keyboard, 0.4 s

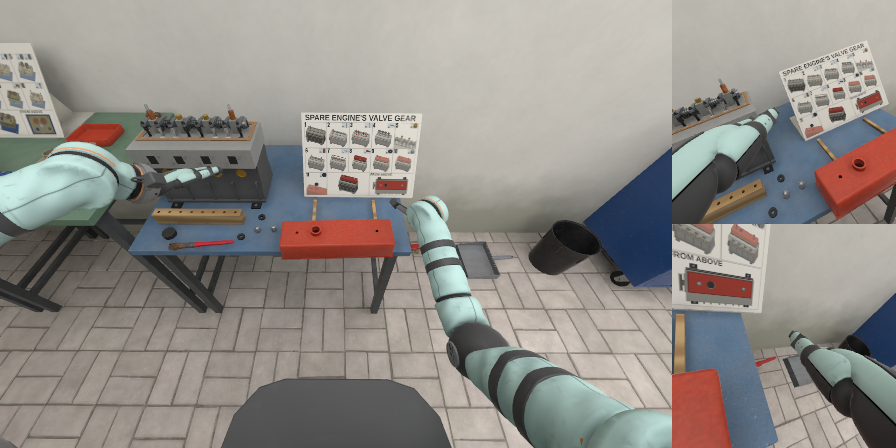R 222 624 477, -30 95 12, 75 16 64, 23, tips 47 87 62, 22 117 86, 4 129 87. L -254 384 365, 48 88 -2, 3 -4 -100, 25, tips 46 -87 63, 22 -120 82, 4 -129 85. Base. Head 0 47. Camera 1413, 0 78 63, 100 0 0

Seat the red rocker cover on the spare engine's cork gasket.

R> a34 f19 s10 i9 q4 j22 L> d51 f70 w19 k3 q11 l21 x1
